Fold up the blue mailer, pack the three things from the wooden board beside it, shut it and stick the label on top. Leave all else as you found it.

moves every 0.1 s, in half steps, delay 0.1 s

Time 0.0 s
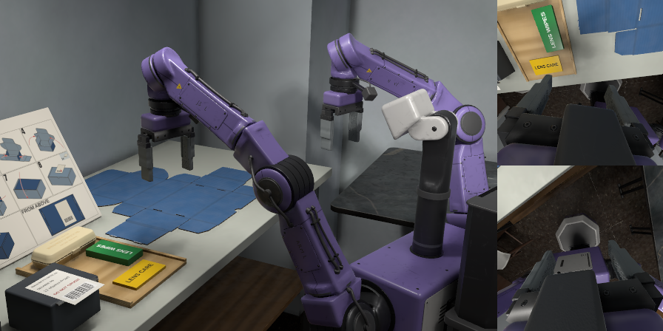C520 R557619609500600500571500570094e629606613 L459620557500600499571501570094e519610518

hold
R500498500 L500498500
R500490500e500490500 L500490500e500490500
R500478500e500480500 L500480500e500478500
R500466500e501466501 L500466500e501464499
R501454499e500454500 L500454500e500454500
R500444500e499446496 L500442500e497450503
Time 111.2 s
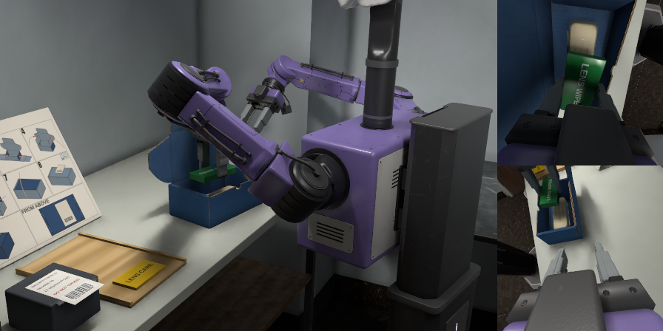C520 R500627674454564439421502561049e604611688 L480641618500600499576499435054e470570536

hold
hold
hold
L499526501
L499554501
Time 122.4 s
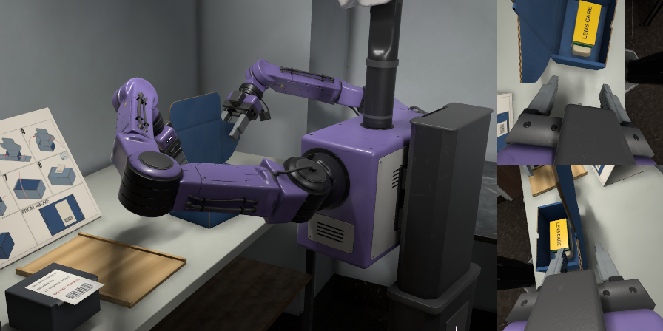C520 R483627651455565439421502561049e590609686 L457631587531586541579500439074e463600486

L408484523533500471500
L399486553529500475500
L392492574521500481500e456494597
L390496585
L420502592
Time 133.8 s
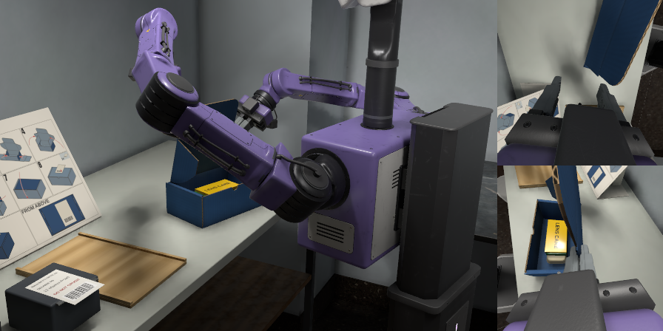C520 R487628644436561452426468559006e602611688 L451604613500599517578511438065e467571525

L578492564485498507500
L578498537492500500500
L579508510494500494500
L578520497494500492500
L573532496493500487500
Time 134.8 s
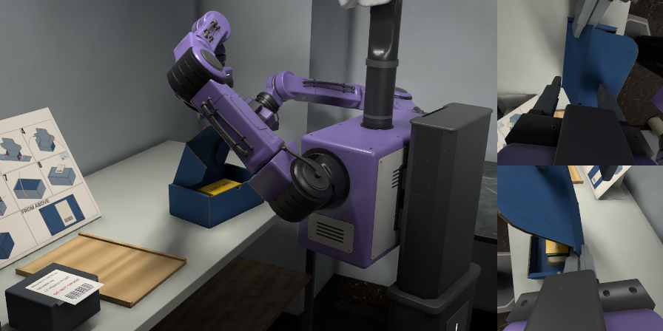C520 R488629643435560453426465557006e604611688 L479609625502600498579497438064e477566544

L527576518488498483500e489534537
L513568518491498486500
L503546514
hold
hold
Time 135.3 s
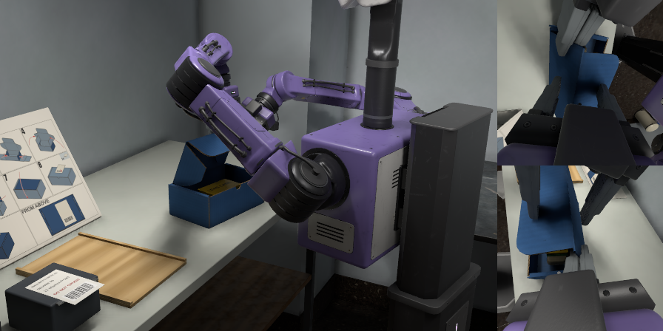C520 R488629643435560453426465557006e604611688 L486622628512599489578484439065e475571550

L500504500500500500500
hold
hold
R499498499500502500537
hold
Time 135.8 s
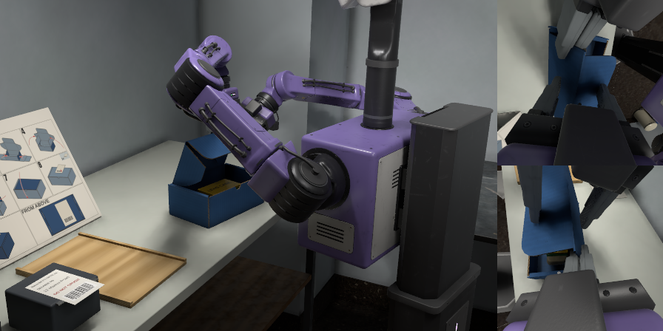C520 R488629643435560453426465558006e603611688 L486624629514598489577482439065e475571551

hold
hold
R504500507
R528500538501500504500e538514501
R554502574503502506500e573518496
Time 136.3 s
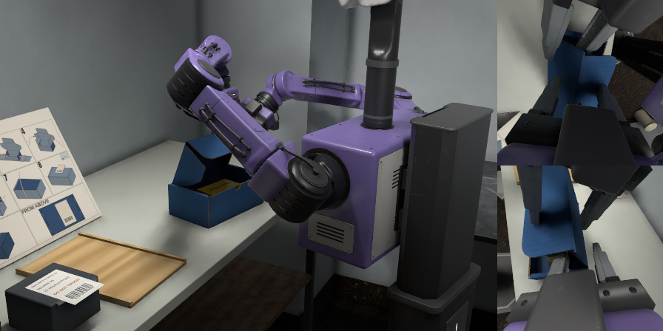C520 R488629643435560454426465558043e604611688 L486624629514598489577482439065e475571551

R568512602499502499500
R566524608490502487500
R544536598480500475500
R520548586474500467500
R489562570470498462500 L496502501
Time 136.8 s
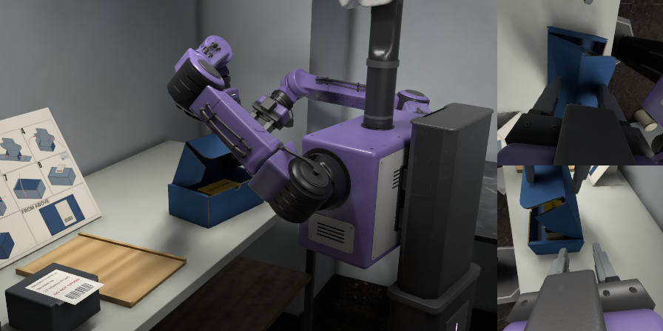C520 R498631659435560453427468560043e616614687 L486624628514598489578482439065e475572551

R460574556471498461500
R430586538472500465500e385524501
R408588520478500471500e373530491
R402580489484500479500
R403566459490500485500
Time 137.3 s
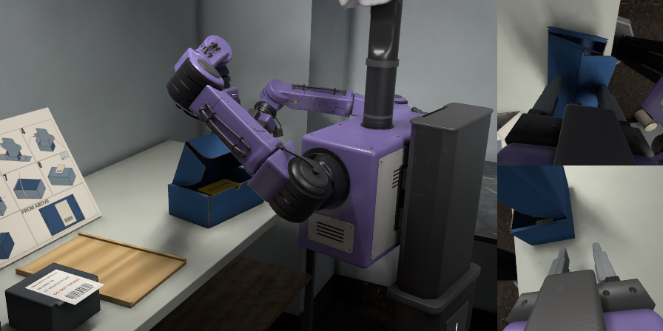C520 R491646672453564439422502562043e599617688 L486624629514598489578482439065e475571551

R414546431
R428530416499502496500
R463514426
R495506445e504504501
R511500472e517506505
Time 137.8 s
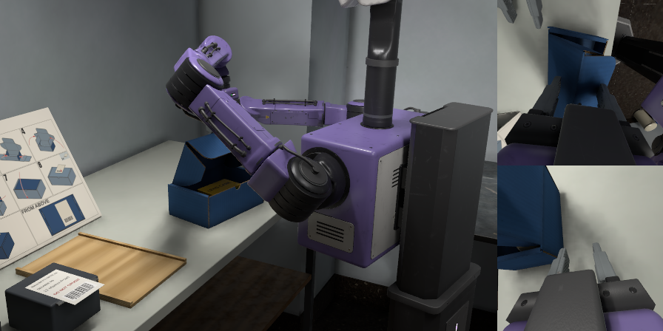C520 R475656660458564435422511562043e581620684 L486624629514598489578482439065e475571551

hold
hold
hold
hold
hold
L501518499510500513500
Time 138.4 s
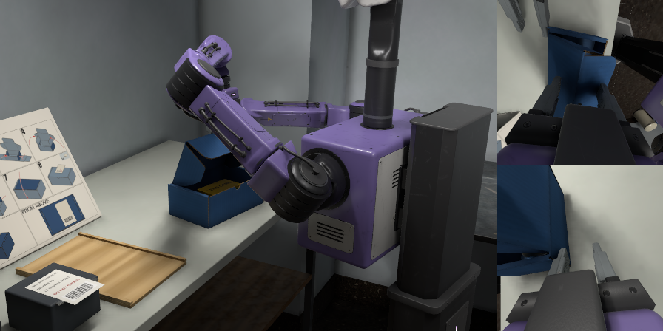C520 R476656656457564436422510562043e583621684 L486624629514598489577482439065e475571551

L504532496519500524500
L510542493528500535500
R501500499 L513540490530500538500e491484449
L515538490530500540500e495482453
L515538490530500540500
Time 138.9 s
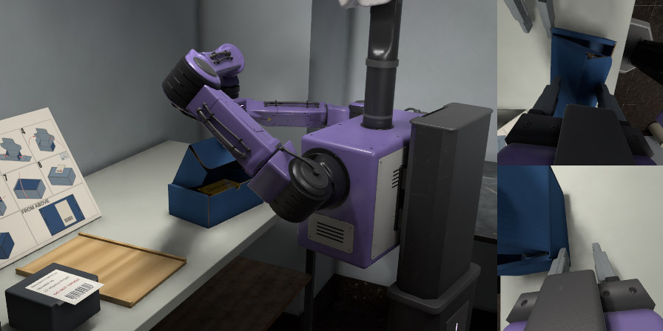C520 R476656656457564436422510562043e583621684 L487629628499600501579502439065e474569544

L515538490530500540497
L513540490530500538509
L513540490530500538500
L513538490528500535500e518478493
L510528493512500517500
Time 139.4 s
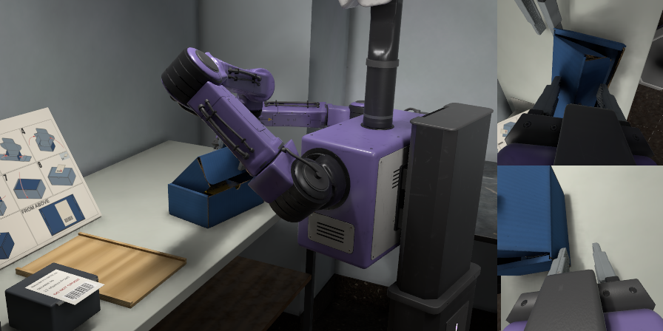C520 R476656656457564436422510562043e583621684 L490637625471593522573537443065e475564538

L508518494494500494500
L504512496481500476500
L504510496475500468500
L506510494474500464500
L510510493474500464500
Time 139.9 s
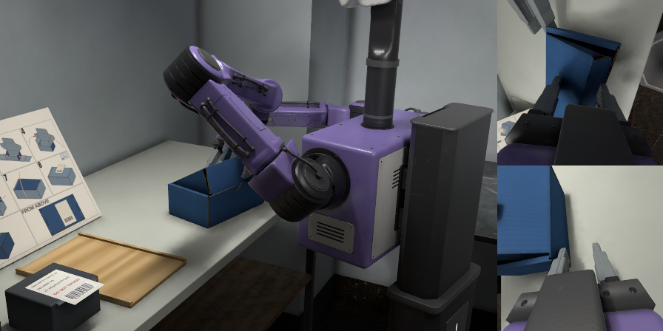C520 R476656656457564436422510562043e583621684 L492641624471593522573536442065e475565538

L514516488472500462500
L517518488472500465500
L514528488478500471500e481534520
L513534490483500478500e482532519
L508528494
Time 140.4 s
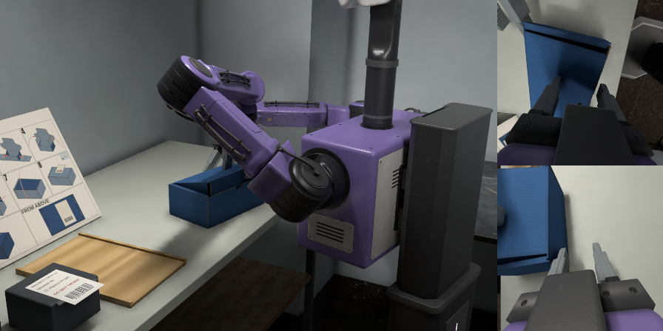C520 R476656656457564436422510562043e583621684 L495643622494600504579507439064e472570542

hold
hold
hold
hold
hold
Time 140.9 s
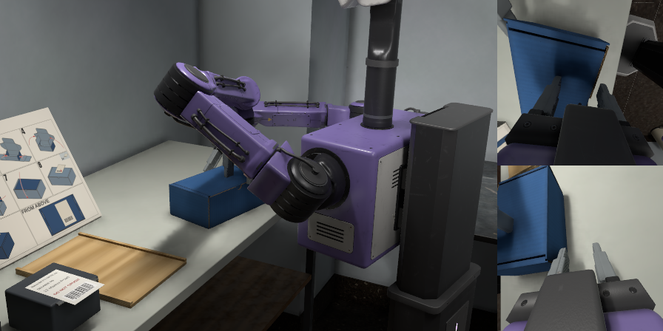C520 R476656656457564436422510562043e583621684 L496647621499600500579500438064e471573543

R509482537 L499454499500500497466
R521464573 L494410497501496496500
R534438597 L479386493507488490500e506472456
R544422590 L463398487510478481500e490488441
R551404563 L447430480512468476500e475508431
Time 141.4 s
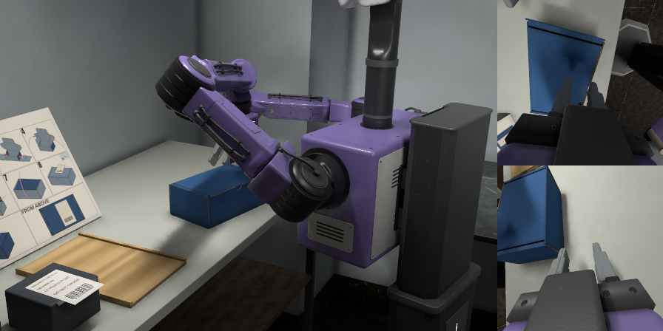C520 R480650667457564436422510562043e585618685 L494634621502600502581499441030e472569540

R554394533501500499500 L437458479514464471500
R561394506510500496500 L436480477515462470500
R565400485520500491500e550448506 L437490479518462470500
R562424468531500485500e542450502 L439496477518462470500
R554448455538498484500 L436496477516462471500
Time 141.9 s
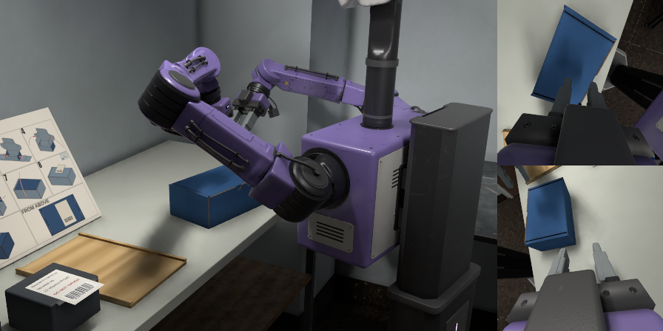C520 R490631673458567439423509563043e594609687 L483627617519597513591488461030e466573526

R546470450542498482500 L436498477515462470500
R539482451542498482500 L435498479515462470500
R528490466529500487500 L437498479518462470500
R514494480517500491500 L437496479518462470500
L436496477518462470500
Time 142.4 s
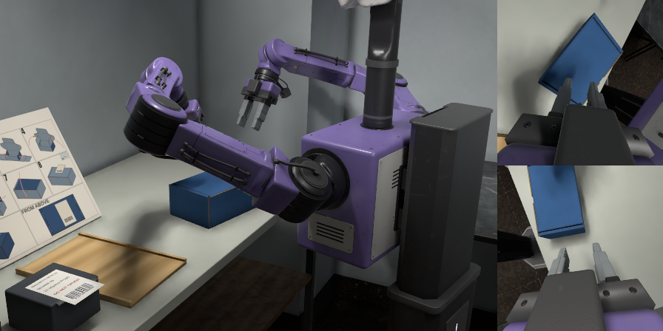C520 R500623663467586460423500564043e599600686 L469626612534588534594469486030e462581512

R501500499 L436498480516464471500
L436498480516464471500
L437498479516464471500
L437496479515462470500
L436496477516462469500
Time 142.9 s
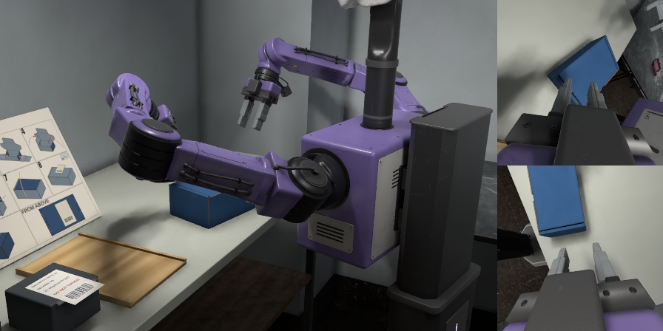C520 R500623663468587462423500564043e598599686 L456625608539575553587451505030e461588500

L436496477516462469500
L436498477518462470500
L437498479516462471500
L437498479516462471500
L437496479516462471500
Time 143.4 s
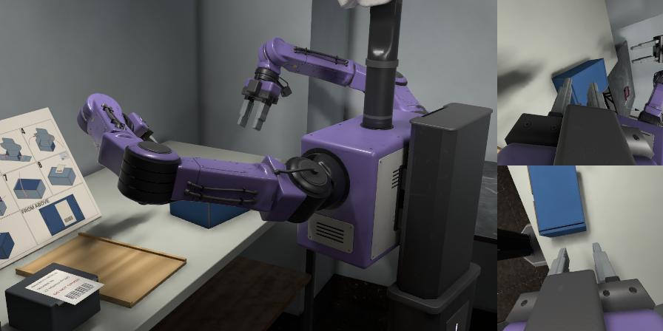C520 R500623663468587462423500564043e598599686 L443625604537559571570432520030e462596491

L437496479518462470500
L437496479518462470500
L436496477518462470500
L437496479516462471500
L437496479515462470500
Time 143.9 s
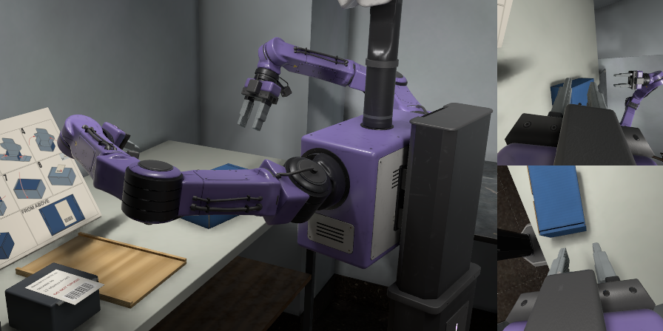C520 R500623663468587462423500564043e598599686 L430624599527543586548416527030e464601484

L437498479515462470500
L437498476518462470500
L437498476518462470500
L437496476518462470500
L437496479516462471500
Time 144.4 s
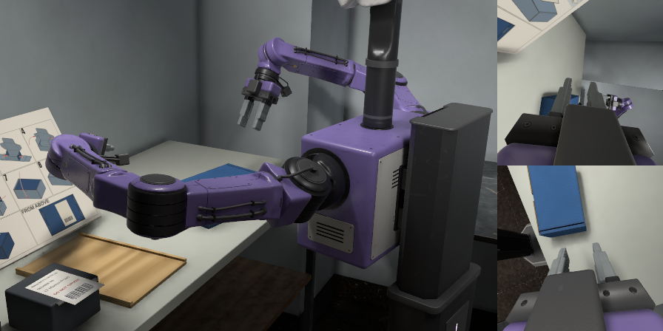C520 R500623663468587462423500564043e598599686 L418624595512530595524407527030e466606479

L437496479516462471500
L437498479516462471500
L440498478516464471500
L457498484511472480500
L477498492
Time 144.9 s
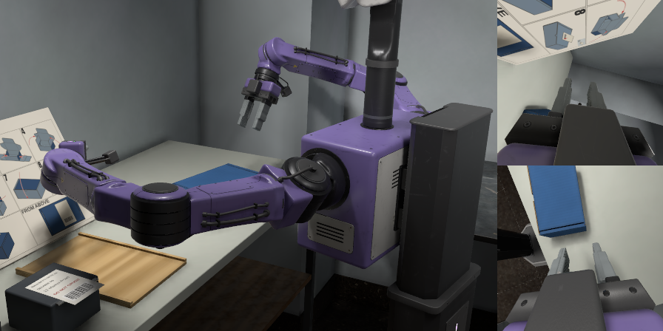C520 R500623663468587462423500564043e598599686 L404623591489518598495402517030e468608476

L493498499503494497500
hold
hold
hold
hold
B499500503
